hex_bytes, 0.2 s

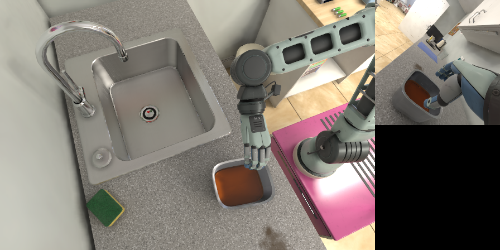R 176 548 151, 0 94 -34, 18 -34 -92, 60, tips 12 3 105, 18 76 106, 3 76 105, -10 77 102, -23 77 91. Camera 709, 0 92 39, 100 0 0

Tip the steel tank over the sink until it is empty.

7737A98AD78984D62E41D800800800800800800800800800800800800800800800
